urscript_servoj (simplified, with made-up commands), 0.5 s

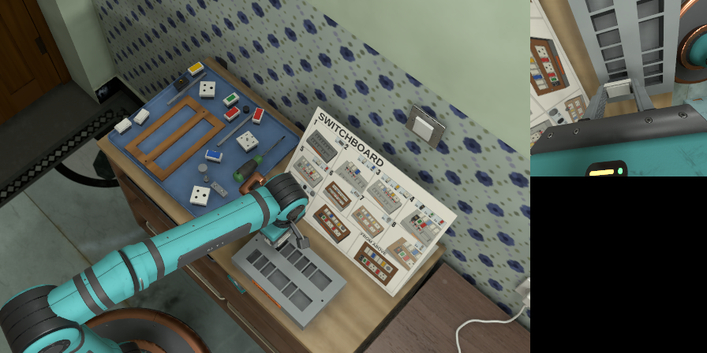R joints 22 -8 110 0 78 -102, 536 -190 93, 0 0 -100, -99 17 0, 44. Camera 33 -493 1500, 39 27 -88, 58 -82 0
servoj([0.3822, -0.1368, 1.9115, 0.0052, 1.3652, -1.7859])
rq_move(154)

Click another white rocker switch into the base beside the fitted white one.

servoj([0.3835, -0.1288, 1.9653, 0.0053, 1.3048, -1.7963])
rq_move(176)
